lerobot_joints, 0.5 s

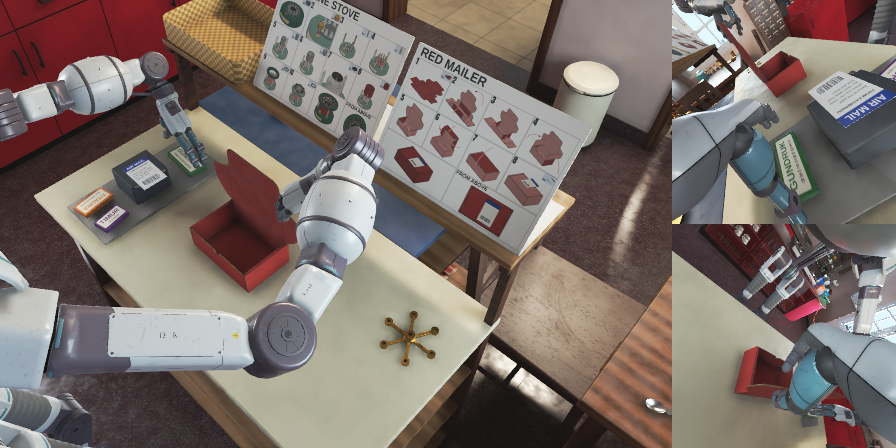R joints 70 34 -51 73 104 -105 -129, 705 -168 238, 14 39 -91, -93 38 2, 21, tips 21 29 153, 22 87 155, 9 55 93. L joints 64 39 -50 48 98 -84 -98, 746 384 63, -1 -3 -100, 8 100 -3, 119, tips 21 30 143, 30 -147 143, 6 -147 144. Torso joints 546. Base. Camera 84 -883 1302, 47 45 -76, 69 -73 0
{"right_j1.pos": 69.7, "right_j2.pos": 33.8, "right_j3.pos": -51.1, "right_j4.pos": 72.7, "right_j5.pos": 103.9, "right_j6.pos": -104.9, "right_j7.pos": -129.0, "right_grip.pos": 18, "right_thumb_x.pos": 21.0, "right_thumb_y.pos": 29.2, "right_thumb_z.pos": 153.1, "right_index_x.pos": 22.3, "right_index_y.pos": 87.0, "right_index_z.pos": 154.7, "right_middle_x.pos": 8.7, "right_middle_y.pos": 54.6, "right_middle_z.pos": 92.9, "left_j1.pos": 63.6, "left_j2.pos": 38.6, "left_j3.pos": -50.2, "left_j4.pos": 48.5, "left_j5.pos": 98.3, "left_j6.pos": -83.9, "left_j7.pos": -97.7, "left_grip.pos": 100, "left_thumb_x.pos": 21.1, "left_thumb_y.pos": 30.1, "left_thumb_z.pos": 142.5, "left_index_x.pos": 29.6, "left_index_y.pos": -146.8, "left_index_z.pos": 143.0, "left_middle_x.pos": 5.5, "left_middle_y.pos": -147.0, "left_middle_z.pos": 144.1, "t1.pos": 546.4, "forward.pos": 0.0, "left.pos": 0.0, "turn_left.pos": 0.0}

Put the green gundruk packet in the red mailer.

{"right_j1.pos": 69.6, "right_j2.pos": 33.7, "right_j3.pos": -51.2, "right_j4.pos": 72.6, "right_j5.pos": 103.8, "right_j6.pos": -104.9, "right_j7.pos": -129.1, "right_grip.pos": 18, "right_thumb_x.pos": 21.0, "right_thumb_y.pos": 29.0, "right_thumb_z.pos": 153.1, "right_index_x.pos": 22.0, "right_index_y.pos": 86.9, "right_index_z.pos": 154.6, "right_middle_x.pos": 8.6, "right_middle_y.pos": 54.7, "right_middle_z.pos": 93.1, "left_j1.pos": 63.2, "left_j2.pos": 36.2, "left_j3.pos": -51.8, "left_j4.pos": 43.1, "left_j5.pos": 98.6, "left_j6.pos": -82.0, "left_j7.pos": -101.7, "left_grip.pos": 100, "left_thumb_x.pos": 21.2, "left_thumb_y.pos": 27.9, "left_thumb_z.pos": 144.1, "left_index_x.pos": 29.5, "left_index_y.pos": -140.0, "left_index_z.pos": 147.2, "left_middle_x.pos": 5.5, "left_middle_y.pos": -141.6, "left_middle_z.pos": 147.3, "t1.pos": 546.9, "forward.pos": -0.1, "left.pos": 0.0, "turn_left.pos": 0.0}
